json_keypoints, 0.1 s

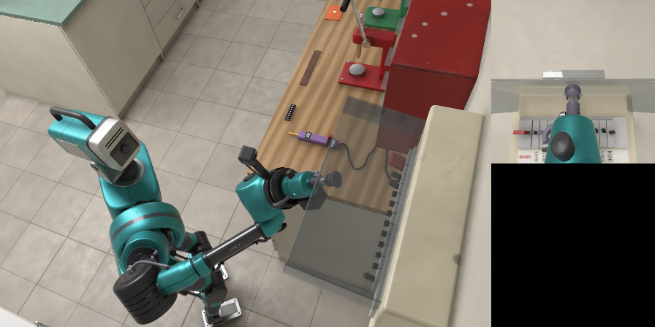R 395 -465 1625, 52 -53 67, -80 -57 17, 40. Camera 236 -724 2150, 8 55 -83, 91 -37 -15
{"arm": {"points": [332.3, -401.1, 1544.8, 419.0, -447.5, 1619.7, 370.9, -481.9, 1630.1]}}

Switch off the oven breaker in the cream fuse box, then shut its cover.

{"arm": {"points": [317.3, -407.7, 1531.9, 408.5, -458.5, 1598.3, 361.1, -493.4, 1609.6]}}
